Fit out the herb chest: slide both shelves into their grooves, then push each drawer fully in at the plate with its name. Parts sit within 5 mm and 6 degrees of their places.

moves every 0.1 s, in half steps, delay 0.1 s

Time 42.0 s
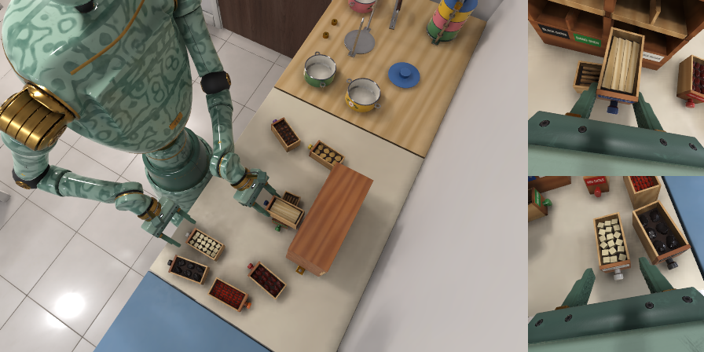C569 R438758300558574466450500414072e335715336 L503757321561570463449499414056e460719413

hold
L506496498
L511496494501500497500
L512496492
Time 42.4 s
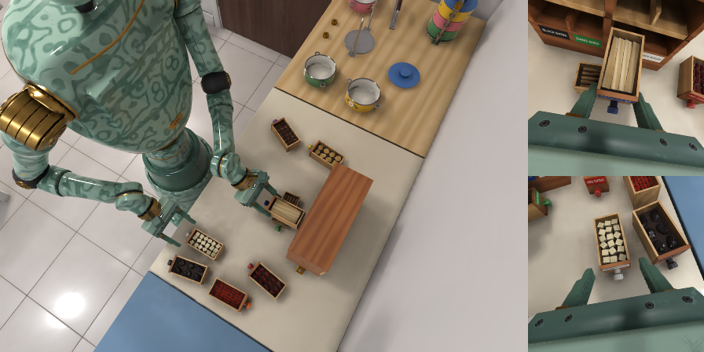C569 R438758300558574466450500414072e335715336 L504756321561570463449500414056e461719413

L510498492
L507500496
L506502498
L507498496501500504500
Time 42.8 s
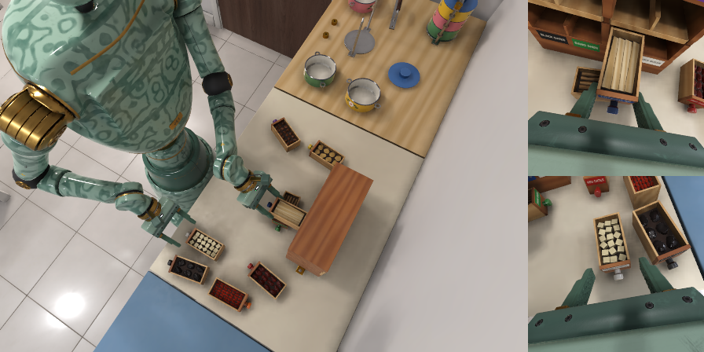C569 R438758300558574466450500414072e335715336 L506757319562569463449501414056e462718411

L511492494502500506500
L514490491504500507500
L518490490504500507500
L523492486
